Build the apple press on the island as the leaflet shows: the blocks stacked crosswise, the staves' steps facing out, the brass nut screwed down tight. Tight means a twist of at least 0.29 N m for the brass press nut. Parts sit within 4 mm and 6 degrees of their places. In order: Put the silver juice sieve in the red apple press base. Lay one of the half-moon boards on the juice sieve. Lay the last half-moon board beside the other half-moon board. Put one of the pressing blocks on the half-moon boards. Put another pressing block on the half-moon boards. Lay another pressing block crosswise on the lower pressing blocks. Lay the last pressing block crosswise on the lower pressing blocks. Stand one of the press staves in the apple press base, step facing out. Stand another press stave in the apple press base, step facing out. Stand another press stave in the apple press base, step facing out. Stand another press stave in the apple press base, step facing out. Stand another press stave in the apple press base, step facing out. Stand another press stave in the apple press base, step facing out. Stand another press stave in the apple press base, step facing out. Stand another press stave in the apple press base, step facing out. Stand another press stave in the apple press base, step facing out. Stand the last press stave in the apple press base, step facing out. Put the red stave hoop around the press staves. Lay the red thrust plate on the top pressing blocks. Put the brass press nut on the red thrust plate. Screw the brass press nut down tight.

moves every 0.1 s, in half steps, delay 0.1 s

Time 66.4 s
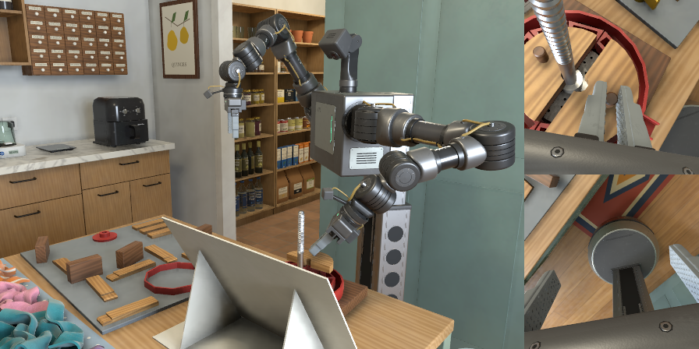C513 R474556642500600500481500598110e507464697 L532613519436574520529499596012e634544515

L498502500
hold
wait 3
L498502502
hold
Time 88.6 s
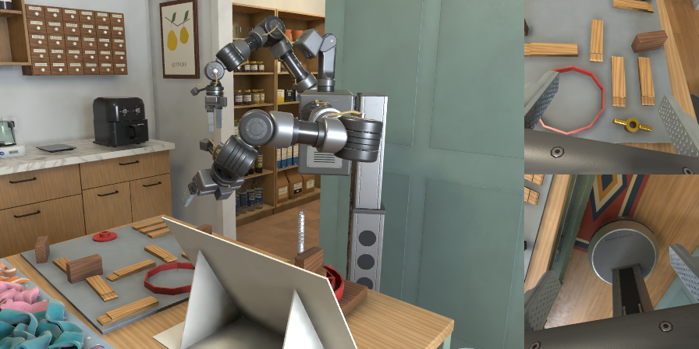C513 R453556683500600500517500599110e503463722 L457581533459564565585500553100e545538505

B531499428
B530499431
B527499435
B526499439
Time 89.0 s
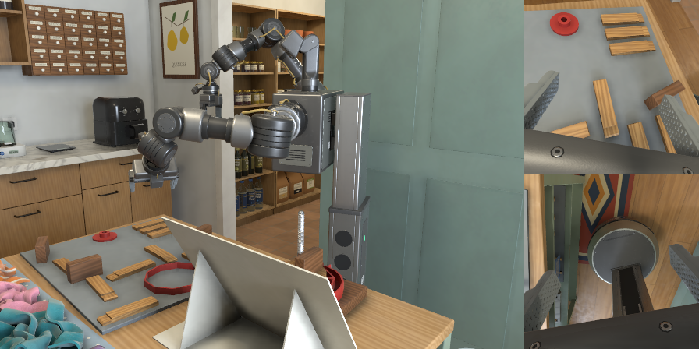C513 R447556715500600499541501591110e507463741 L414581569476564573595500531100e489538521

B522499448
B517500459
L497510476 B512500469
R494502491 B507500479
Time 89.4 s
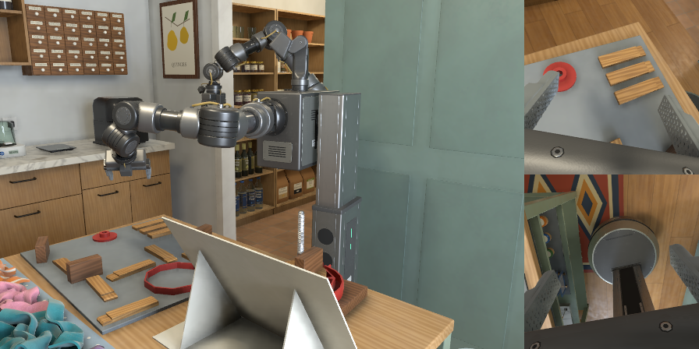C513 R448556732500600499553501585110e509463746 L396581592486564575598500518100e468538531

hold
L504500499
hold
hold
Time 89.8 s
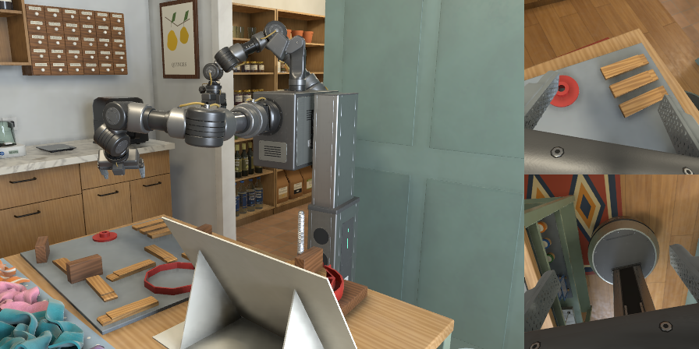C513 R448556736500600499555501583110e509463748 L391581597489564576599500515100e462538535

hold
L494504501
hold
hold
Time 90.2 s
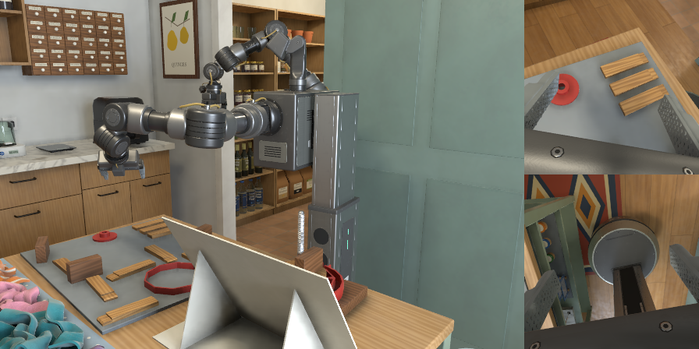C513 R448556736500600500556500583110e510463748 L391581597489564576599500515100e462538535

hold
hold
hold
R498502498 L495506497498500502506
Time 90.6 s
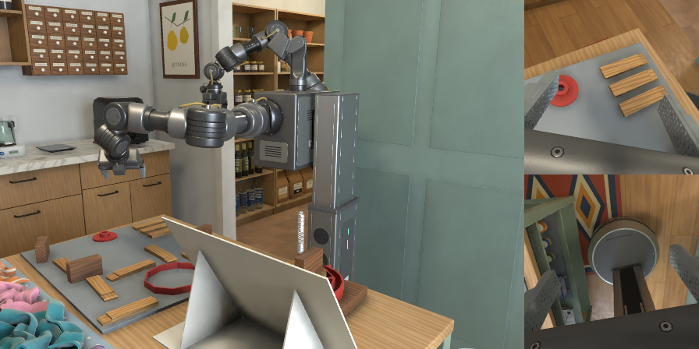C513 R448556735500600500556500583110e510463748 L391581597489564576599500514100e462538535

L493506495497502505500
L488510492493504507500
L482514489490506510500
L473520487485508515500
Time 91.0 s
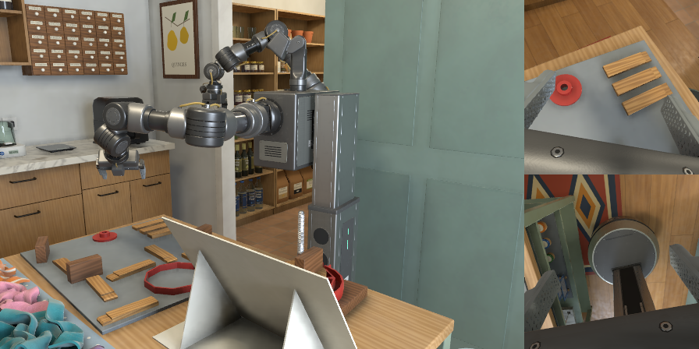C513 R449556735500600500556501583110e510463748 L390582596488566575599503513106e461538535

L467524486482512520500
L464526485478514523500
L460528482475514526500
L457528480473516526500
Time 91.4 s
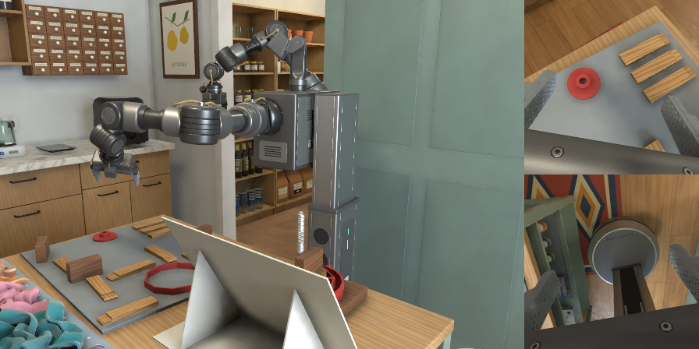C513 R448556735500600500556500583110e510463748 L385586594484572567598517505106e457536536

L457530478471516526500
L457530478470516524500
L455530480470518524500
L457530480470518522500
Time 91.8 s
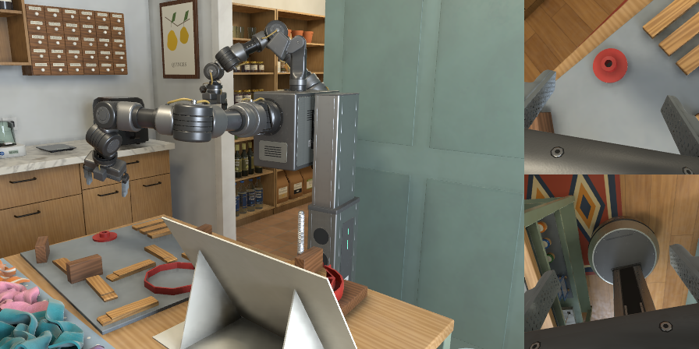C513 R448556735500600500556500583110e510463748 L376592590477582553593535487106e451535539

L457530480470518522500
L457530480470518522500
L455528480469520520500
L457528480469520518500
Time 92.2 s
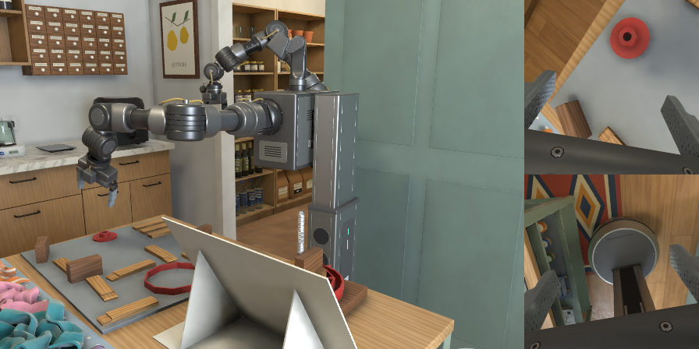C513 R448556735500600500556500583110e510463748 L368597587470587539584544467106e446535542

L457528480469520518500
L459528480469518517500
L457528480469520517500
L457528480466520515500
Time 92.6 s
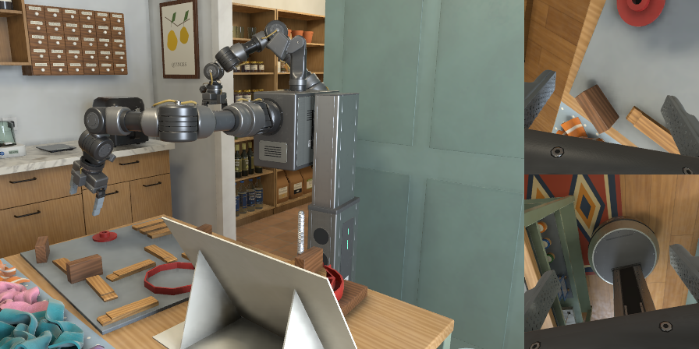C513 R448556735500600500556500583110e510463748 L361601583464590526574544449106e442536544

L457528480466520515500
L457526478466520513500
L457526480466520513500
L457526480465520511500
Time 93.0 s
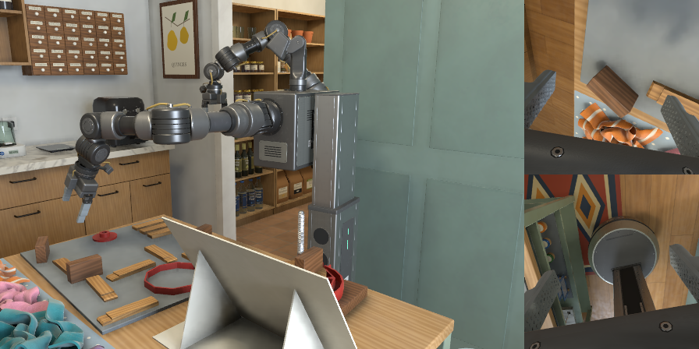C513 R448556735500600500556500583110e510463748 L352606579457590509559536428106e435539548

L459528480465520511500
L459528480465518509500
L459526480465518509500
L462526481467518507500
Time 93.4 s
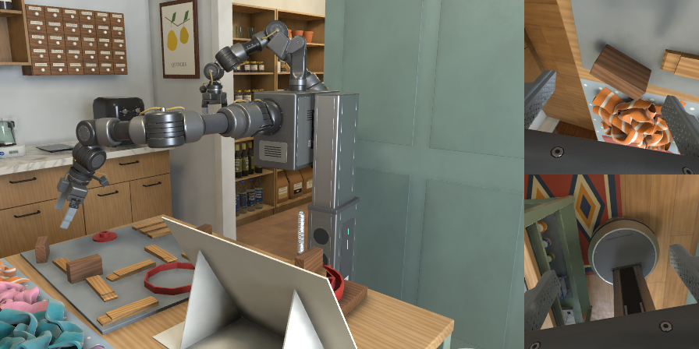C513 R448556735500600500556500583110e510463748 L345610576452588496548523415106e431541551

L466522482471516506500
L471518487476512505500
L478514490480508504500
L484512493488506502500
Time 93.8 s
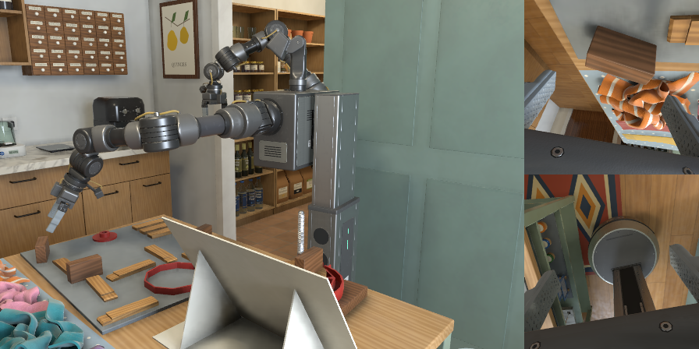C513 R448556735500600500556500583110e510463748 L338613573447583484537506407106e427545555

L489510494492504502500
hold
hold
hold
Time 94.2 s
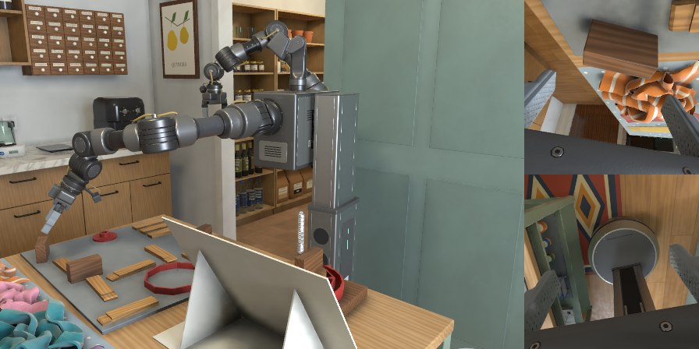C513 R448556735500600500556500583110e510463748 L336614572446582480534500406106e426546556

hold
hold
L497506495
hold
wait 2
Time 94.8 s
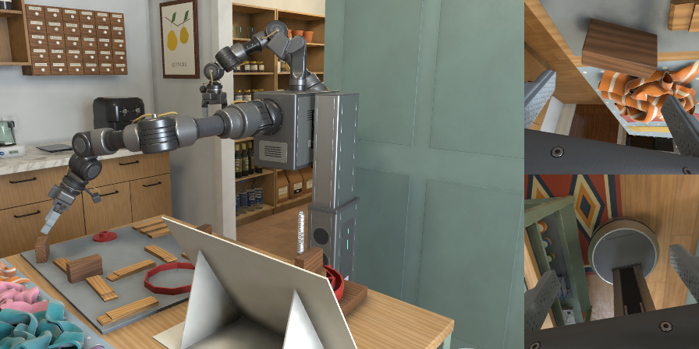C513 R448556735500600500556500583110e510463748 L336615572446581480534500406106e426546556

L497510496
L497516495
L495526493
L490534492
L488542490
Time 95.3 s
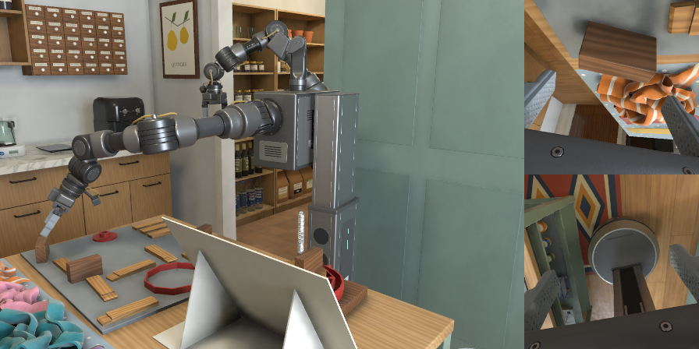C513 R449556735500600500556500583110e510463748 L336617571446581480534500406106e426546556

L488546490
L488544490
L488540492502500498500
L489532494
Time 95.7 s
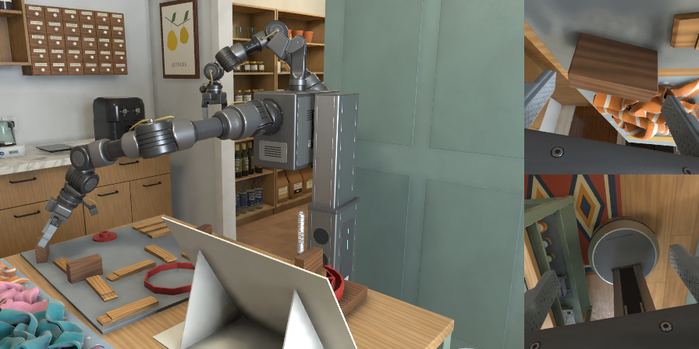C513 R448556735500600500556500583110e510463748 L334625569446582480534500406106e424549558

L491526494
L493518497
L495512497
hold
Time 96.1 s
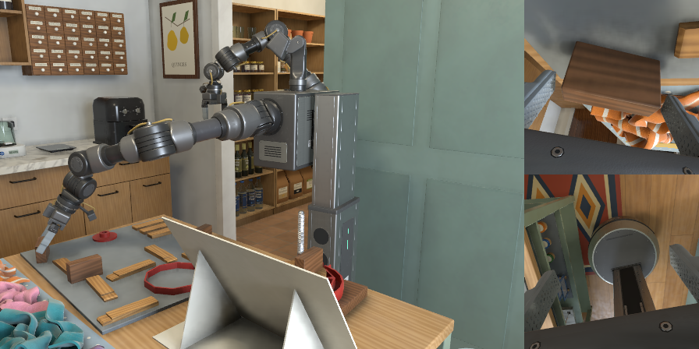C513 R448556735500600500556500583110e510463748 L332629569446582480534500406106e422551560

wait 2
L498506498500500500460
L498506498500500500460
L498506498500500500460
L498504498500500500460
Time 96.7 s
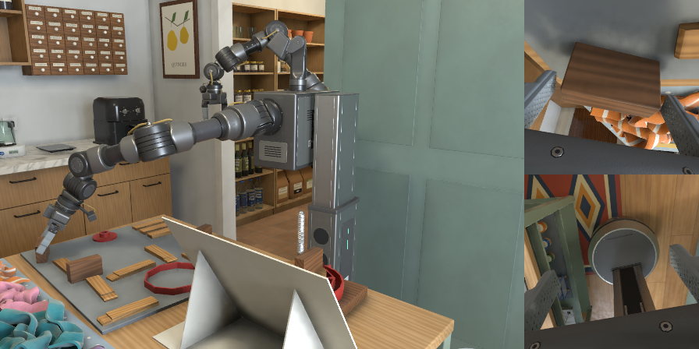C513 R448556735500600500556500583110e510463748 L333629569446582480534500406098e423551560

L498504498500500500460
L498504498502500500490
L497504496502500500490
L497504496500500500490
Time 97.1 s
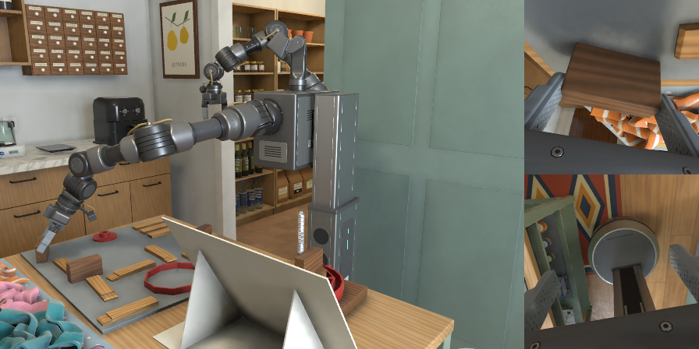C513 R448556735500600500556500583110e510463748 L333629569446582481534500406087e423551560

hold
hold
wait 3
L498500498
L498496498
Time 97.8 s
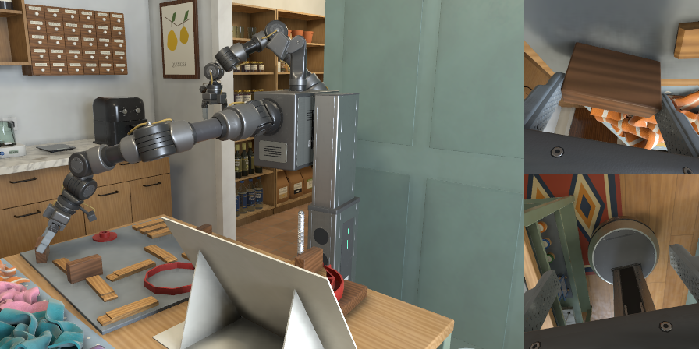C513 R448556735500600500556500583110e510463748 L333629569446582480534500406087e423551560

L500486498
L504480497502498500500
L513474493504494497500
L526470489505490497500
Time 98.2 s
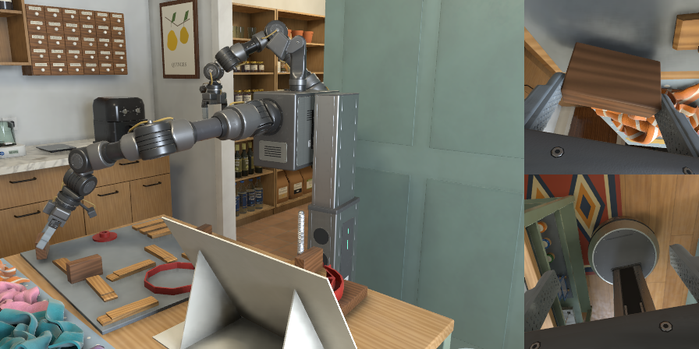C513 R448556735500600500556500583110e510463748 L333625569446582480535501406087e423550559

L544468483507486495500
L561472480509480494500
L580478474511474492500
L596484469512470489500
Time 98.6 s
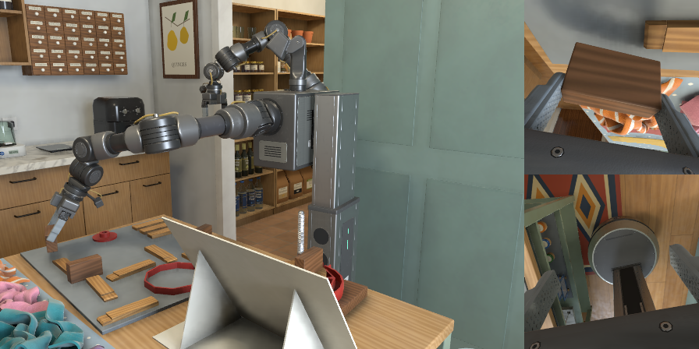C513 R448556735500600500556500583110e510463748 L343619566451585479545504411087e428545554

L605488465514466489500
L611492463514462489500e559466458
L613494463514462489500e560470461
L613496463514462487500e560472465
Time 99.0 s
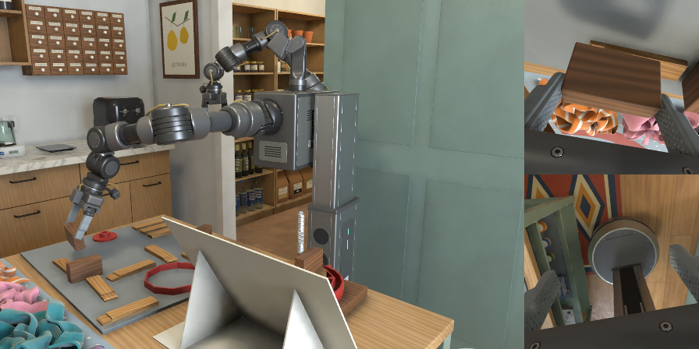C513 R448556735500600500556500583110e510463748 L364615560461589476565508424087e438538546

L615496463512462487500e563472467
L613496463510460488500e558460474
L615496463508460490500e559440480
L615498463506460489500e556426487
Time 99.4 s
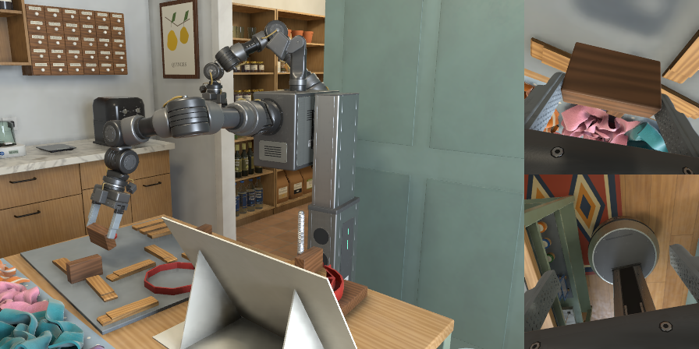C513 R448556735500600500556500583110e510463748 L386613553474593475583508445087e450532540

L613496465506460491500e556422493
L611496465506460491500e555426497
L615496465504460489500
L615496465502460489500
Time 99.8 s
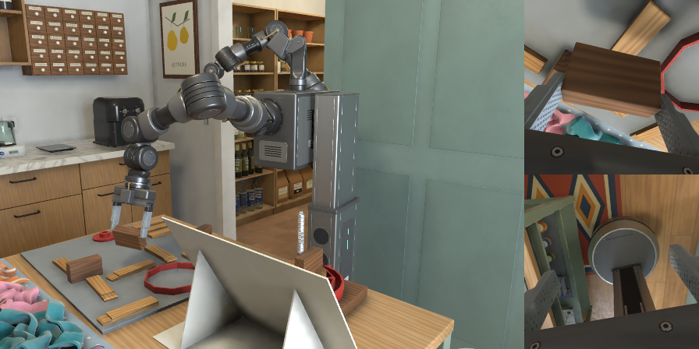C513 R448556735500600500556500583110e510463748 L409612546487595472595504469087e461519538

L615496465500460492500
L613496463498460492500
L613494463498460492500
L613494463498460490500e568462503
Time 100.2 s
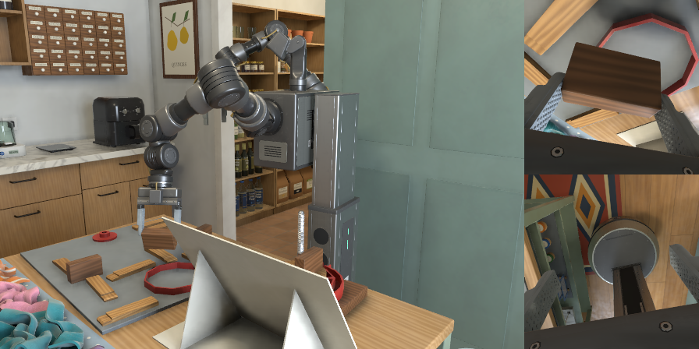C513 R448556735500600500556500583110e510463748 L435610539501595470600498499087e475509537

L613494465496460491500e570466504
L613494465494460491500
L613494463493460493500
L613492463491460494500
